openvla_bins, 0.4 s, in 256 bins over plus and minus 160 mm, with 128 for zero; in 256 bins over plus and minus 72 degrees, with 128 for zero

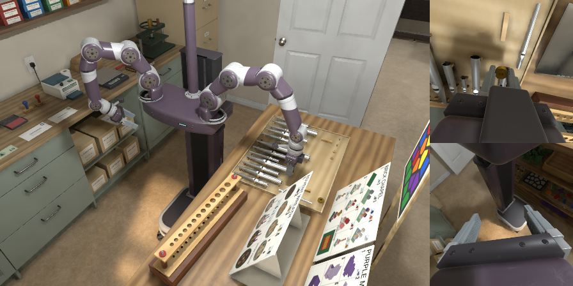R -441 -119 1717, 69 36 63, 34 60 -73, 94. L 354 131 1484, 0 77 64, -51 55 -66, 27. Base. Camera 1147, 0 -77 -63

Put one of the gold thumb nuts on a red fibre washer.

128 128 128 128 128 128 255 65 108 90 128 144 141 39 128 128 128
